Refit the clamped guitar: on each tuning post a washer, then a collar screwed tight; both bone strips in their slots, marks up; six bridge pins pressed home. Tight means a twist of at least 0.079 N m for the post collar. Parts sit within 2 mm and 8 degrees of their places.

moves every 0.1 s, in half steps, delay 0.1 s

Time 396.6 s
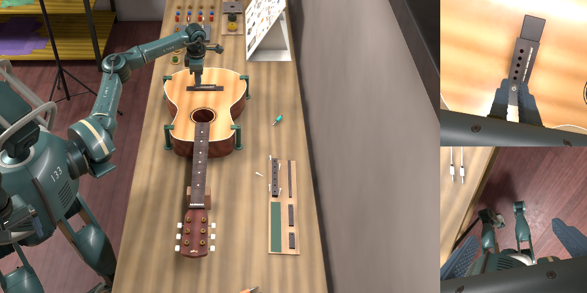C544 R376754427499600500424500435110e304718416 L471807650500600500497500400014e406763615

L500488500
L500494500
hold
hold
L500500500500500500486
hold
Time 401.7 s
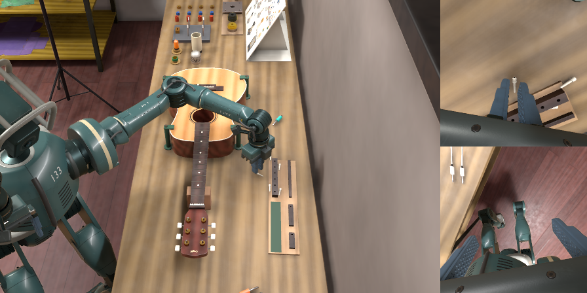C544 R376754427499600500424500435110e304718416 L524828558500600500572500570014e457769591

L500524500500498500500
L500518500
L500510500
hold
hold
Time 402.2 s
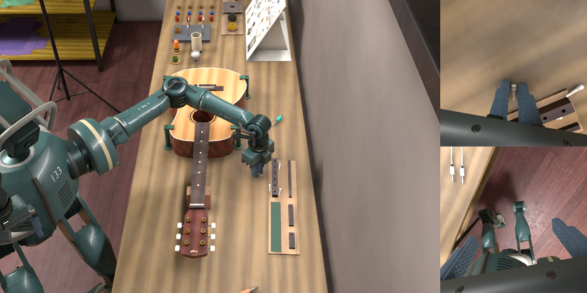C544 R376754427500600500424500434110e304718416 L524832558500600500571500571014e457770591

L500502500500500500486
hold
L500500500
hold
hold
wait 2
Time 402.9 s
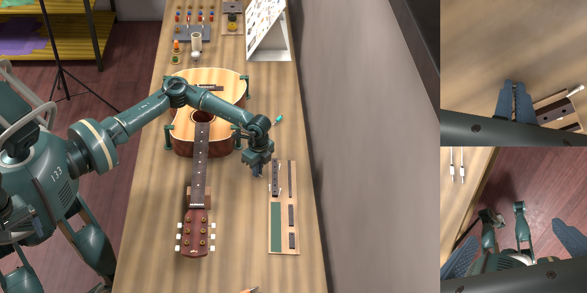C544 R376754427499600500424500435110e304718416 L524832558500600500571500571006e457770591

hold
L500480500
L500454500500504500500
L501424498500520500500
L501404498500540500500
L501394498502564501500
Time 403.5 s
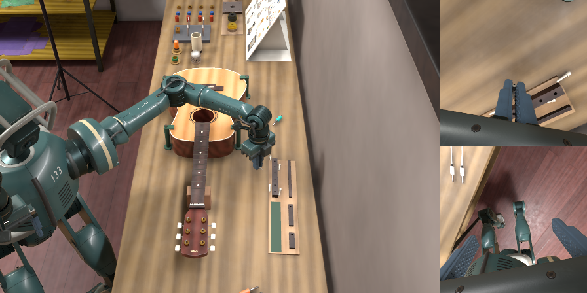C544 R376754427499600500424500435110e304718416 L524821558500600500578500563006e457769592

L499394504502584501500
L492406523501594503500
L485424545501598503500
L477458564502592501500
L472490575500584500500e433412544
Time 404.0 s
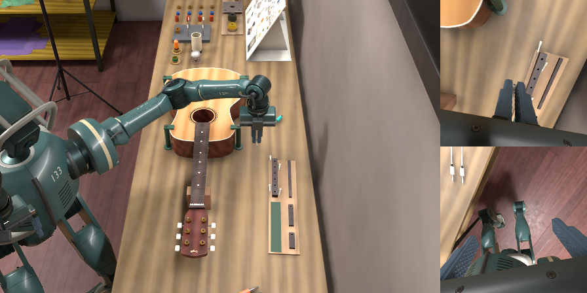C544 R376754427499600500424500434110e304718416 L522797564500600500599500489006e458771590

L468504589499584502500e429424542
L464504599499590502500e434458538
L463506600499596502500e443484537
L462506602502598501500e448494533
L465510597502594501500
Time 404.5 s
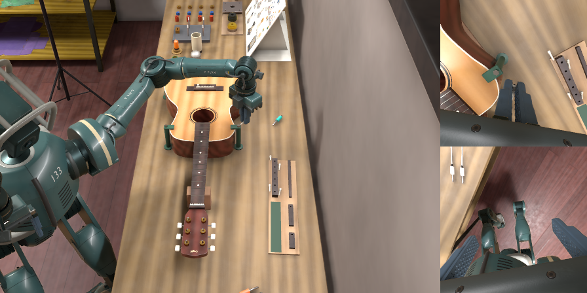C544 R376754427499600501424500434110e304718416 L514798586500600499567499426006e441756601

L468516589502586501500
L475522567502572501500
L485526538502552501500
L495522516502530501500
hold
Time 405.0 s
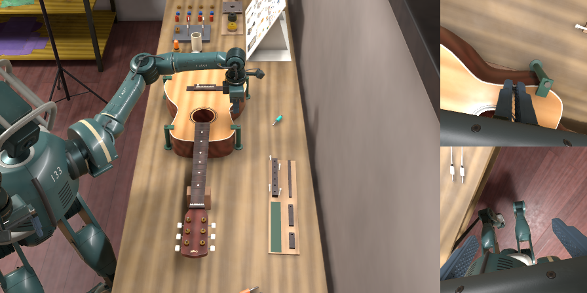C544 R376754427500600501424500435110e304719416 L506803606500600500501500400006e432757607

L499502502500502500500
hold
hold
Re498490496 L499500504500500486500e472490513
L499502509500500471500
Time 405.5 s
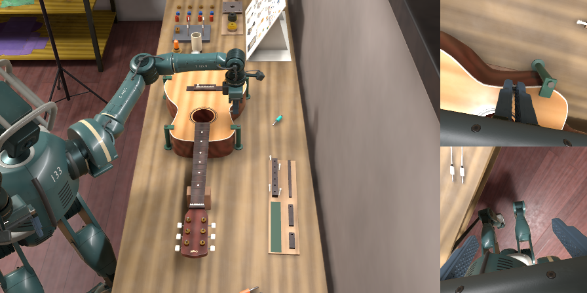C544 R376754427499600500424500434110e304719416 L506804607501600500498500400006e432757607

L498502513498500463500
L501504517499502461500
L502502518499502461500
L502502518500500464500
L502502518498500463500
